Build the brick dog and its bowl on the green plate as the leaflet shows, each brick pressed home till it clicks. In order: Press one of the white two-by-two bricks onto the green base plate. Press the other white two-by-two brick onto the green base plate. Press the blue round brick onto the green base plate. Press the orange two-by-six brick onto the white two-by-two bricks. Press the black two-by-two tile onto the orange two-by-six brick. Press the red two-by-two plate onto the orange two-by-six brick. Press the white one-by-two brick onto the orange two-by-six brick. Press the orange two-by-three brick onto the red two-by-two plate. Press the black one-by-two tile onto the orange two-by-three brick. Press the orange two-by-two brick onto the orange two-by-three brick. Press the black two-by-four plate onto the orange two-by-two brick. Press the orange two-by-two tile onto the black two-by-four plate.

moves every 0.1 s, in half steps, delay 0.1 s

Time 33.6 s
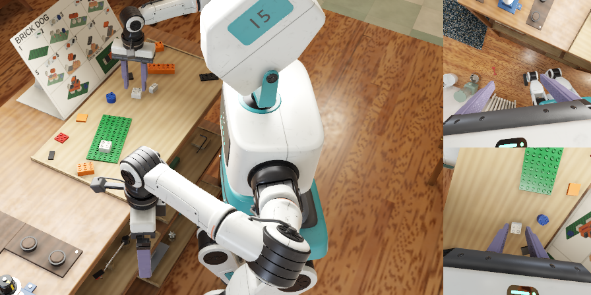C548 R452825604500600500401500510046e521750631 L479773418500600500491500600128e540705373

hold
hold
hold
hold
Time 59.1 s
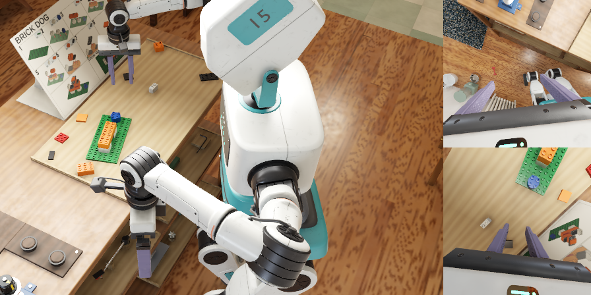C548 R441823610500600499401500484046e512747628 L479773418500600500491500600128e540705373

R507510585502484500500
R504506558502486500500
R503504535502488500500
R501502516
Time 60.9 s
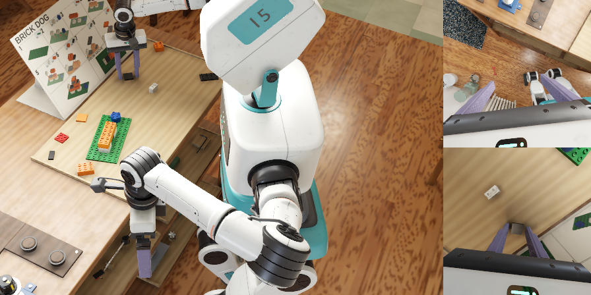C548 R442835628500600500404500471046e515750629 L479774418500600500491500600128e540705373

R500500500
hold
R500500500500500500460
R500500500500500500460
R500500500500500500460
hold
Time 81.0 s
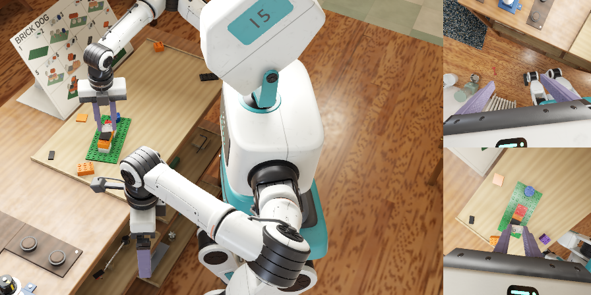C548 R436815543501600500599499513030e481733604 L479773418500600500491500600128e539705373

R489530483500536502500
R496518497498528502500
R500508500498516500500
hold
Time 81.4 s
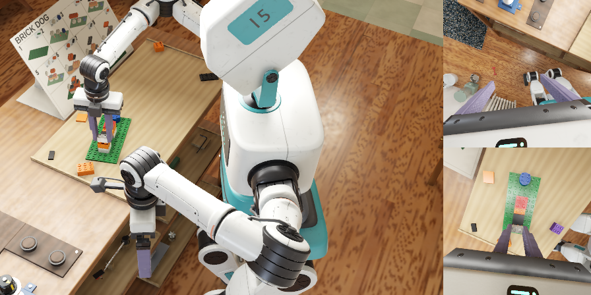C548 R435821540500600500599500488030e477735599 L479773418500600500491500600128e539705373

hold
hold
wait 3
R498500500
hold
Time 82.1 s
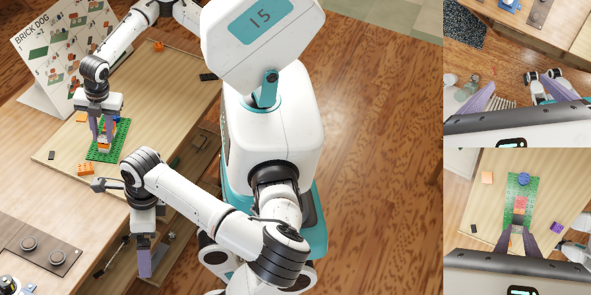C548 R434821540500600500599500488030e477735599 L479773418500600500491500600128e540705373

hold
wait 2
R500504500
R500508500
R500510500
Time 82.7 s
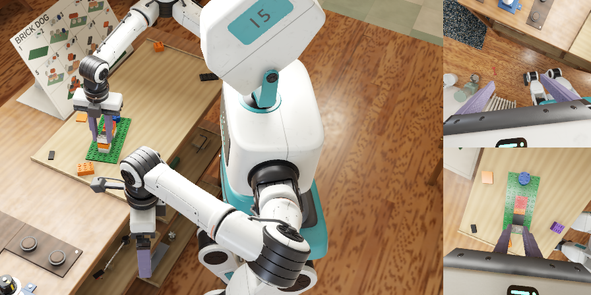C548 R434821540500600500599500488030e477735599 L479773418500600500491500600128e540705373

R500510500e499494496
R500512500e498500498
R500512500e498506500
Re500506502
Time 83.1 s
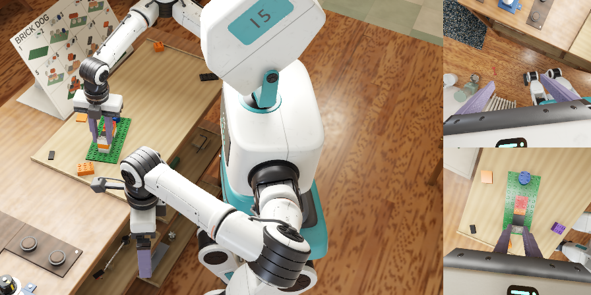C548 R434822540500600500599500488030e476735598 L479773418500600500491500600128e539705373

R500512500500500500500
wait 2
R500506500
R500502500500500500516
R500500500
hold
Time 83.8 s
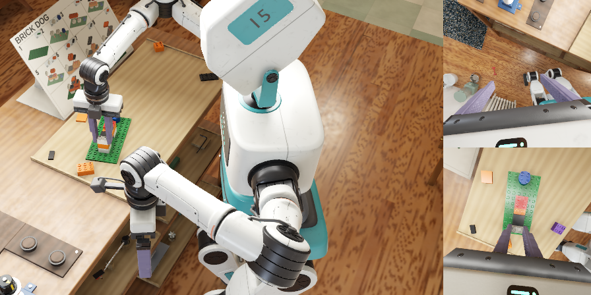C548 R434822540500600500599500488030e476735598 L479773418500600500491500600128e540705373

hold
R498498500
R498488500
R500474500500496500500
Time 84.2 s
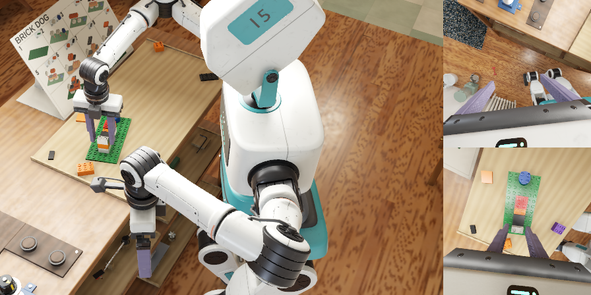C548 R434822540500600500599500488046e476735598 L479773418500600500491500600128e540705373

R499460496500476500500
R494454489500450500500
R483468472500426500500e487488475
R475490454500410500500e474494456
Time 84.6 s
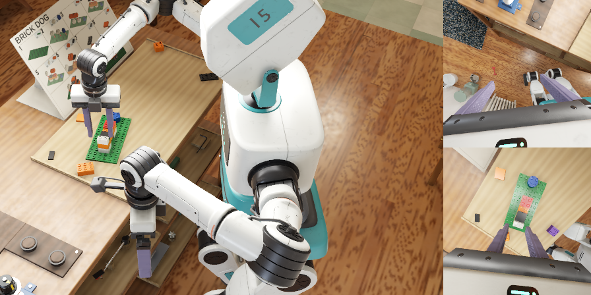C548 R433814538500600500599500514046e477733598 L479773418500600500491500600128e540705373

R471508445500402500500
R471520445500400500500
R472530447500402500500
R473536452500402502500e473526452
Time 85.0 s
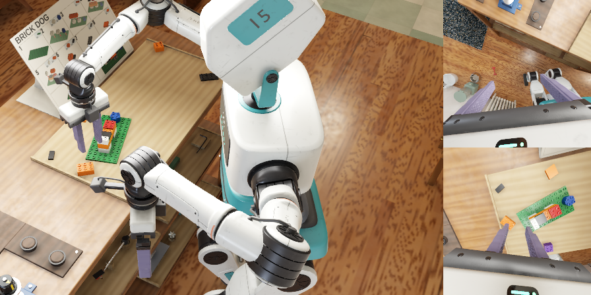C548 R427816526501600500564500577046e470735588 L479773418500600500491500600128e540705373

R482538468500400502500e482526468
R491538484500404502500e491526486
R495530495500418500500e495518493
R498518500500436500500
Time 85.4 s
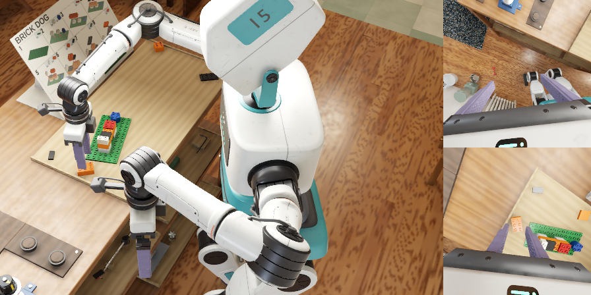C548 R424824520500600500498500600046e466741580 L479773418500600500491500600128e539705373

R500508500500464502500
hold
hold
hold
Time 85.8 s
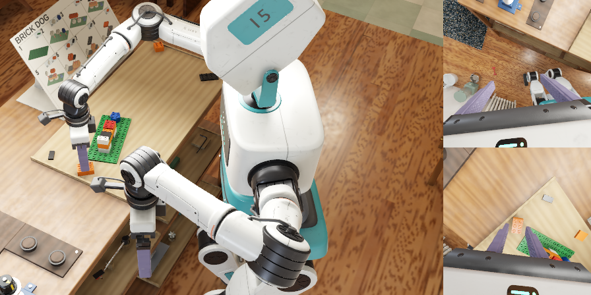C548 R423825520499600500476500597046e466742580 L479773418500600500491500600128e540705373

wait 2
R500514500
R500526500
R500534502
R500534500
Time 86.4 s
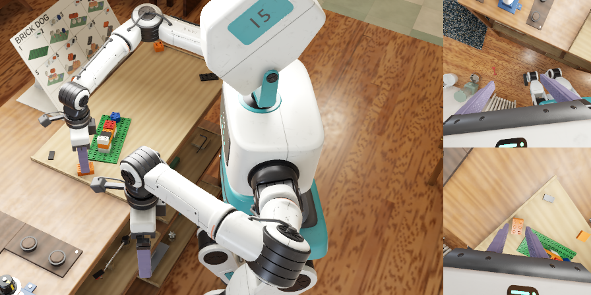C548 R423828520500600500476500597046e466744580 L479773418500600500491500600128e540705373

R500524500500498500500
R500512500
hold
hold
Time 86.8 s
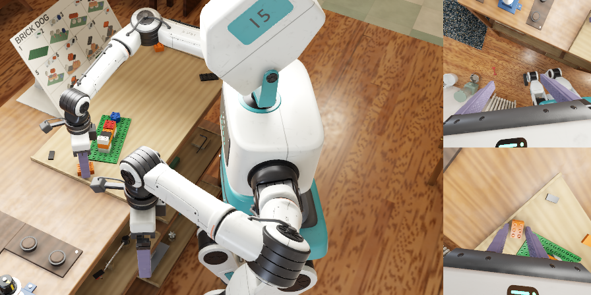C548 R423833520500600500475500597046e465746580 L479773418500600500491500600128e540705373

R500500500500500500460
R500500500500500500460
R500500500500500500460
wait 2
R500500500500500500490
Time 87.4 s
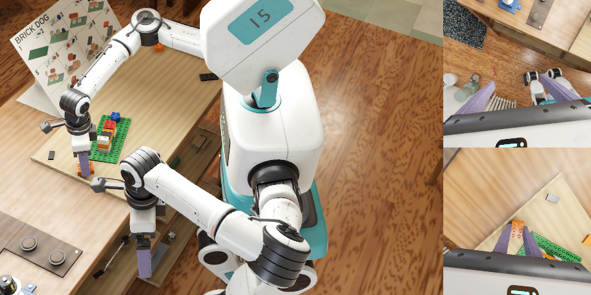C548 R423834520500600500475500597030e465746580 L479773418500600500491500600128e540705373

R500500500500500500490
R500500500500500500490
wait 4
R500476500
R500450500500498500500
R501422504500486500500e507460507
R505410513500470498500e513454517
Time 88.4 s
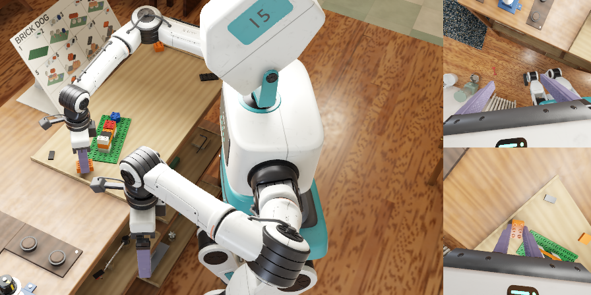C548 R423828520499600500474500597030e466744580 L479773418500600500491500600128e539705373

R516426550500454498500e526466550
R530454590500444498500e542480582
R536476612500440500500
R539488616500438498500
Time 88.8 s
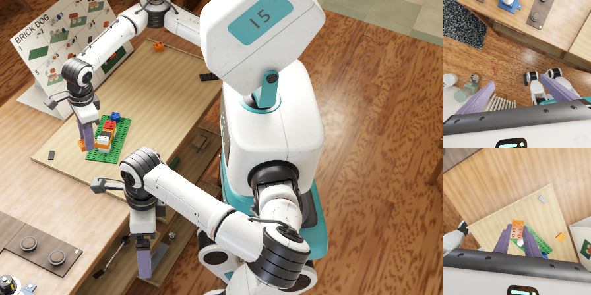C548 R427813531499600500445500584030e472737591 L479774418500600500491500600128e540705373

R538498612500438498500
R534506603502440498500
R524528570502440498500e540514543
R513544537502440500500
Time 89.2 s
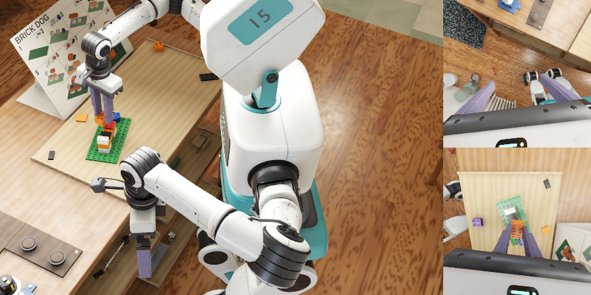C548 R435812555500600499414500551030e486740611 L479773418500600500491500600128e540705373

R503536513502448500500
R501520504500462500500
R498506500500480500500
R500502500500494500500
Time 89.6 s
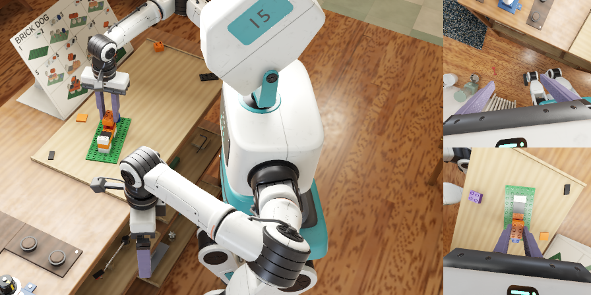C548 R437819560500600500401500515030e488742613 L479773418500600500491500600128e540705373

R500500498
hold
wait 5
R500504500
R500506500
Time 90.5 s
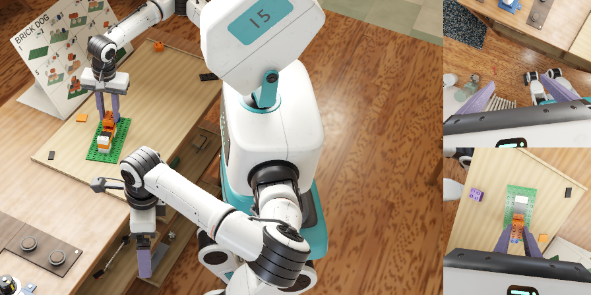C548 R437819560500600500401500512030e488743613 L479773418500600500491500600128e540705373

R500506500
R502504500
R502508502
R502514502
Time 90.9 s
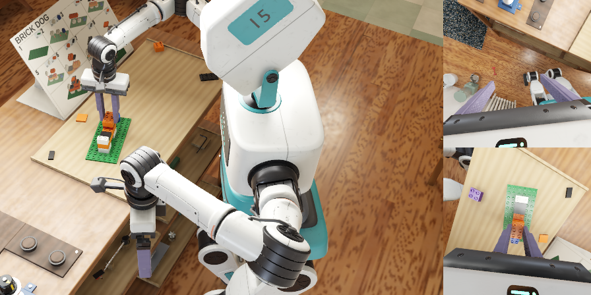C548 R437820560500600500401500512030e488743613 L479773418500600500491500600128e540705373

R500518500
R500522500
hold
hold
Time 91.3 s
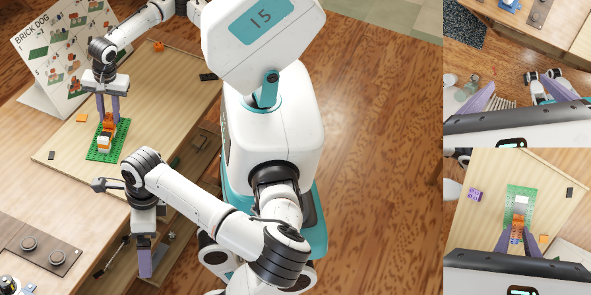C548 R437821560500600500401500512030e488743613 L479773418500600500491500600128e540705373

hold
R500510500
R500502500500498500512
R500500500
hold
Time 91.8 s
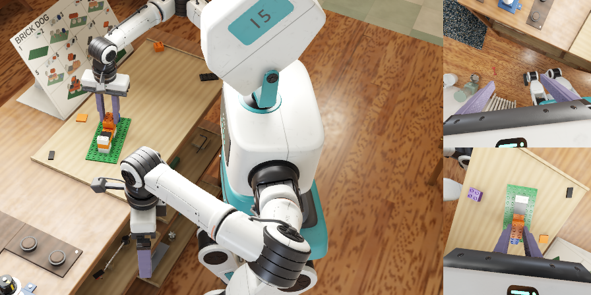C548 R437821560500600500401500512030e488743613 L479774418500600500491500600128e540705373

hold
hold
hold
R500496500500500500496
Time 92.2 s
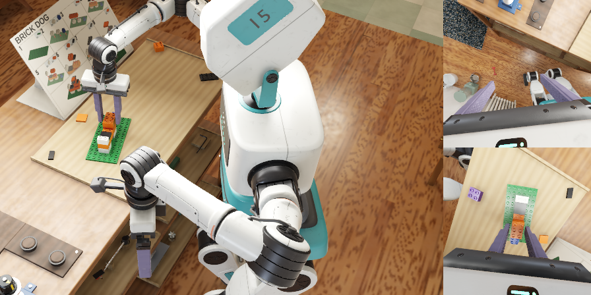C548 R437821560500600500401500511042e488743613 L479773418500600500491500600128e540705373

R500480500
R496462499500504500500
R480450488500518500500e485476483
R459452471500536498500e465474462
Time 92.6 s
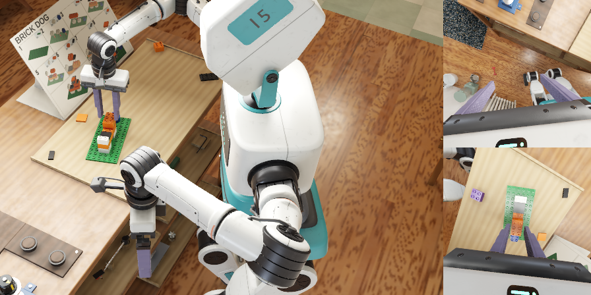C548 R436815559500600500401500514038e489742614 L479773418500600500491500600128e540705373

R436482456500554498500e447484442
R419514446500566500500e436498425
R414528441500570500500e437506418
R412530441500572502500e438512407
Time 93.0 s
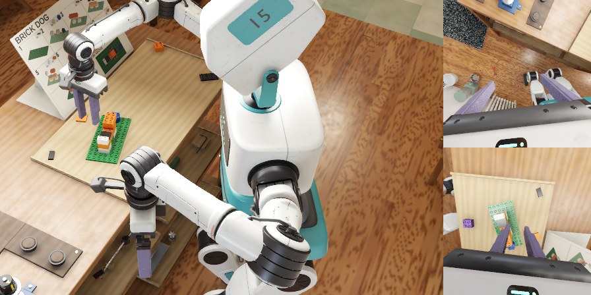C548 R421813549501600500416501554038e478739602 L479773418500600500491500600128e540705373

R410530441502572502500e445518401
R414532443502570502500e452526396
R428534452500570502500e466524407
R448536465500570502500
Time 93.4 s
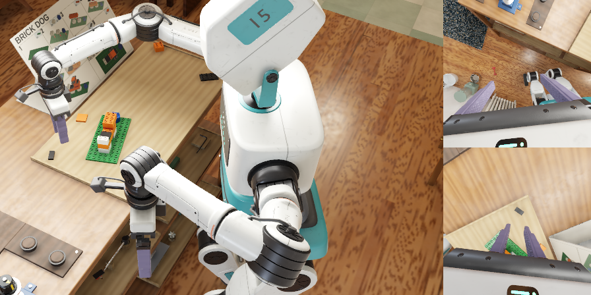C548 R403819537501600500455500589038e466743580 L479773418500600500491500600128e540705373

R469532481502560502500
R487526493502546502500
R496514501499526504500
hold
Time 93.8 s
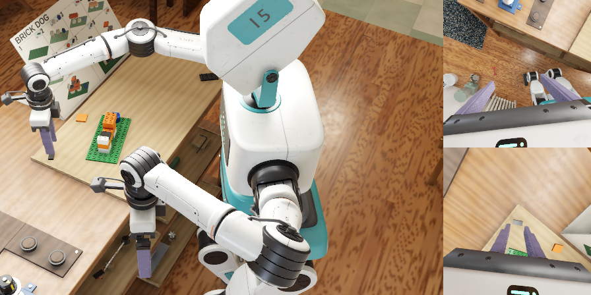C548 R397825533501600500494500600038e462747568 L479773418500600500491500600128e539705373

hold
hold
hold
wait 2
R500516500
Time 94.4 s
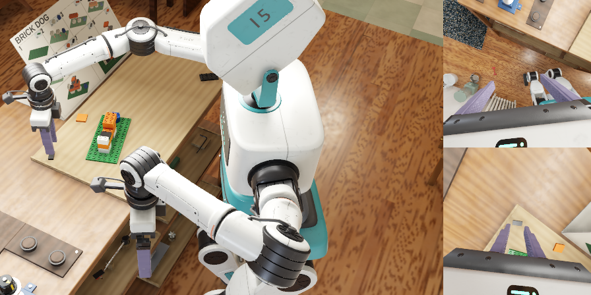C548 R397825534500600500495500600038e463747570 L479773418500600500491500600128e540705373

R500532500
R500542500
R500540500
R500528500
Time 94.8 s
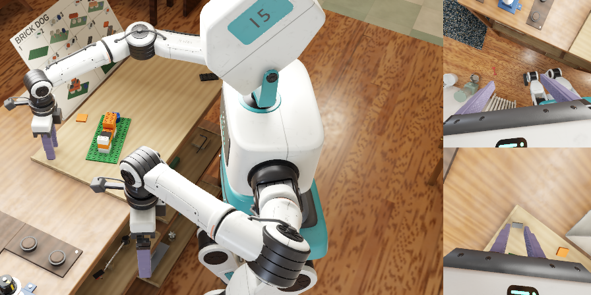C548 R397832534500600500495500600038e462750569 L479773418500600500491500600128e540705373

R500514500
hold
R500502500
hold
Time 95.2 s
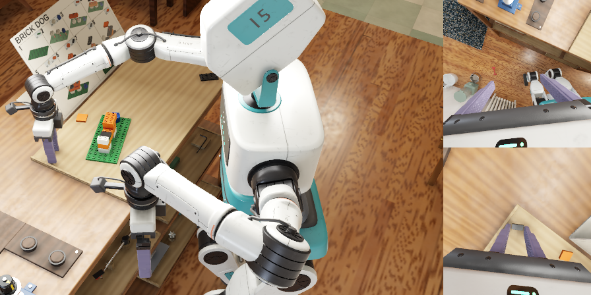C548 R397835534500600500495500600038e462753569 L479773418500600500491500600128e540705373

R500500500500500500462
hold
hold
hold
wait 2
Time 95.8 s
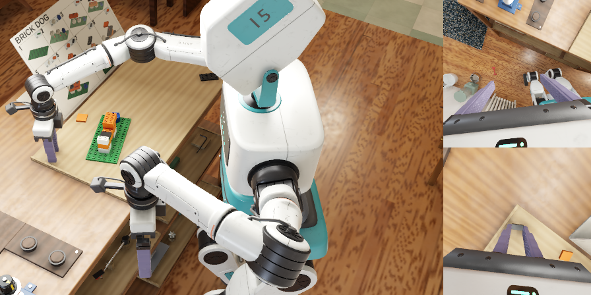C548 R397835534500600500495500600031e462753569 L479773418500600500491500600128e540705373

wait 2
R500476500500484500500
R504450503500468500500
R519430516500454500500e507456536
R540424533500446498500e521446566
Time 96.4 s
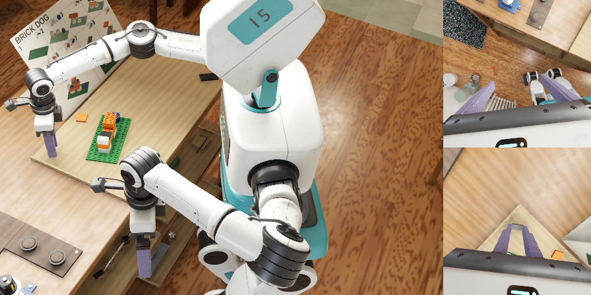C548 R399826535499600500474500596031e463747573 L479774418500600500491500600128e540705373

R568438555500442498500e537456599
R591458572500440498500e553468619
R600468580500440498500e567478620
R602470580501440496500e575486610
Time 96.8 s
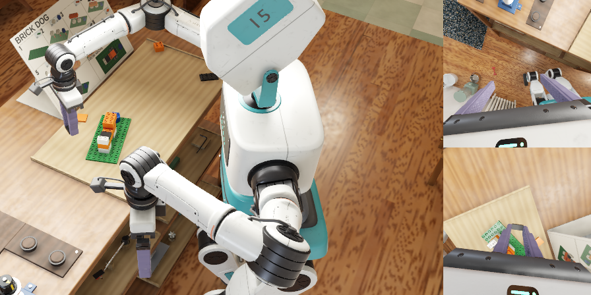C548 R414816547498600500439499579031e470740590 L479773418500600500491500600128e540705373

R598474578501440496500e578494596
R589480572501440496500e574502579
R568504555501440496500e558514557
R542526533500442498500e534514532
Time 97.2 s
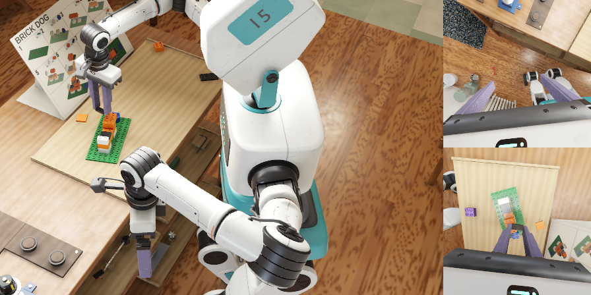C548 R433811562499600500410499544031e487739612 L479773418500600500491500600128e540705373

R519530516502452498500
R505518503500464498500
R500508500500480500500
R500502500500492500500
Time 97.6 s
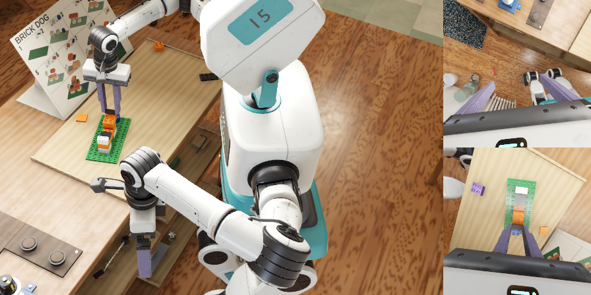C548 R437816565500600500401500513031e492741616 L479773418500600500491500600128e540705373

hold
hold
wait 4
R498500500
hold
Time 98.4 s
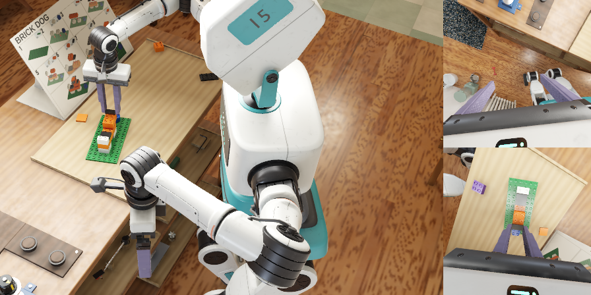C548 R437816565500600500401500511031e492741616 L479773418500600500491500600128e540705373

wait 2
R500502500
R500506500
hold
R502504498
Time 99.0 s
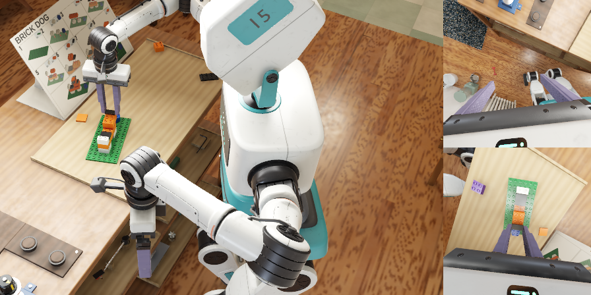C548 R437816565500600500401500511031e492742616 L479773418500600500491500600128e540705373

R502506500
R500510500
hold
hold
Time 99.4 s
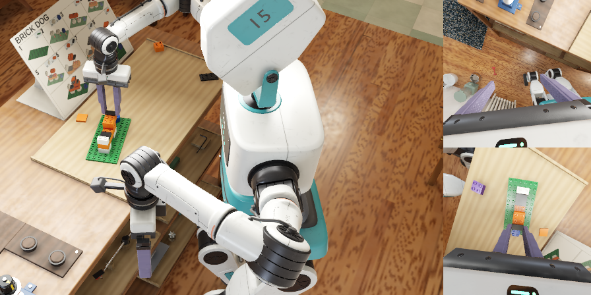C548 R437817565500600500401500511031e492742616 L479773418500600500491500600128e540705373

hold
R500508502
R500512502
R500512502
hold
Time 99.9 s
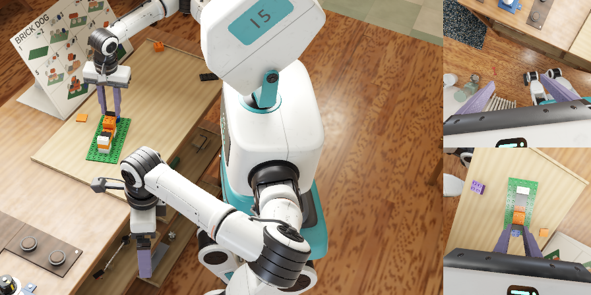C548 R437818565500600500401500511031e492742616 L479773418500600500491500600128e540705373

hold
R500504502
R500500502500500500515
hold
R500500500
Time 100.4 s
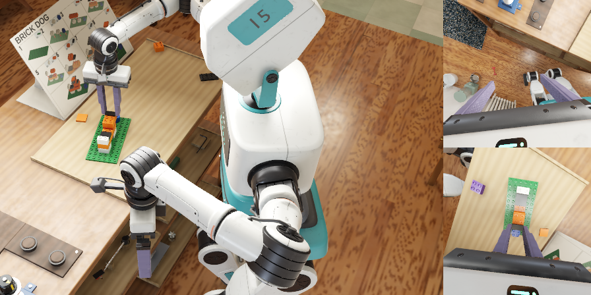C548 R437818565500600500401500511032e492742616 L479773418500600500491500600128e540705373

hold
R500496500
R501476504500496500500
R503458513500492500500
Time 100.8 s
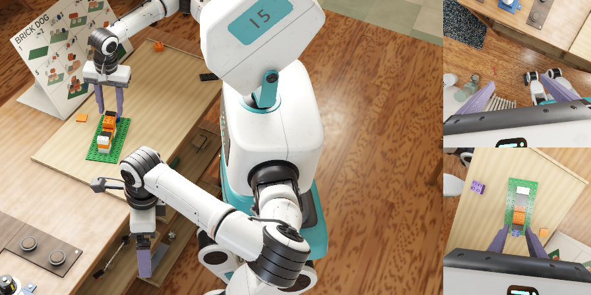C548 R437817565500600500401500511046e492742616 L479773418500600500491500600128e540705373

R513466548500490500500
R523486586500488500500
R528504612500488500500
R531516619500488500500
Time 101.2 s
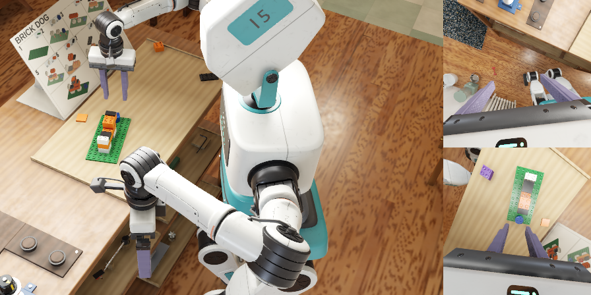C548 R441811578500600500400500503046e499743621 L479773418500600500491500600128e540705373

R532520621502486500500
R534520623502486500500
R533520625500488498500
R531520625500488498500
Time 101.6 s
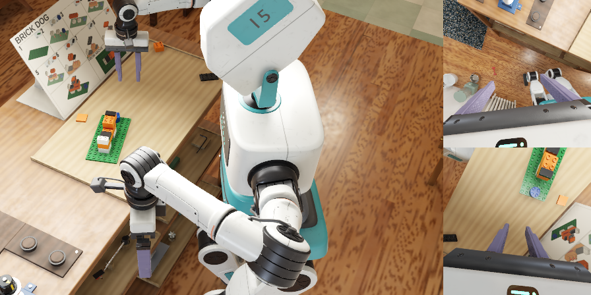C548 R448815605500600499400500493046e517749629 L479773418500600500491500600128e540705373

R530520623502486500500
R532520623502486500500
R532518623502486500500
R532520623502486500500
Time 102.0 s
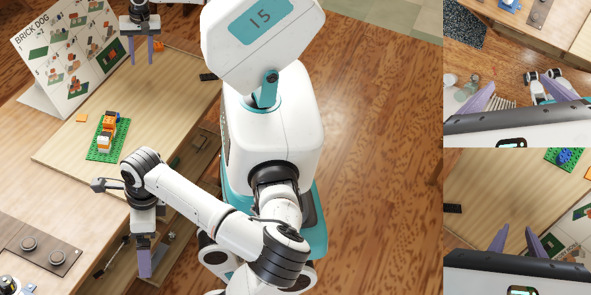C548 R455820632500600499401500483046e529752632 L479773418500600500491500600128e540705373

R532520623502488500500
R531518619502488500500
R526516603502486500500
R520514582502486500500
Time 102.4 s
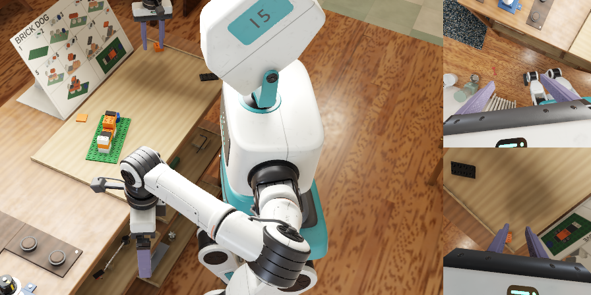C548 R462824658500600499404500474046e533752632 L479773418500600500491500600128e540705373

R513508556502488500500
R506504532502492500500
R501502515502496500500
hold
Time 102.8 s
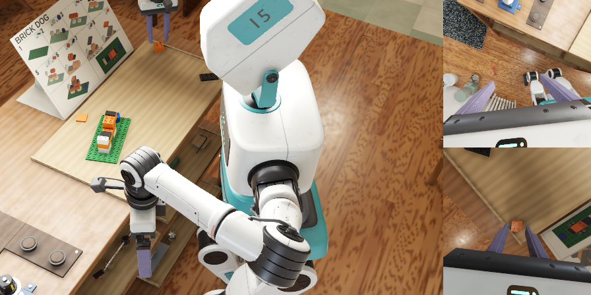C548 R465825669500600499406500466046e530752632 L479773418500600500491500600128e540705373

hold
R500500500502500500500
hold
hold
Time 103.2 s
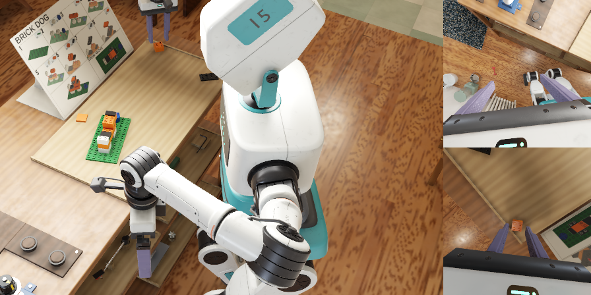C548 R465825669500600500406500466046e530752632 L479773418500600500491500600128e540705373

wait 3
R500514500
R500528500
R500534500
R500534500
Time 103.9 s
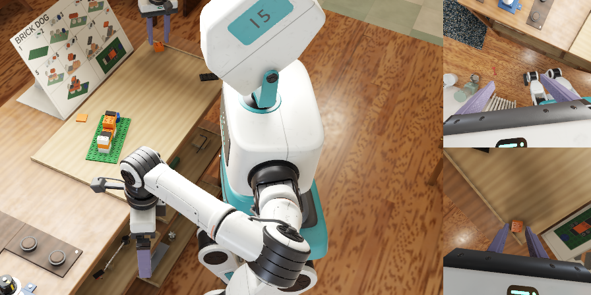C548 R465828669500600500406500466046e530752632 L479773418500600500491500600128e540705373

R500524500
R500512500
hold
hold
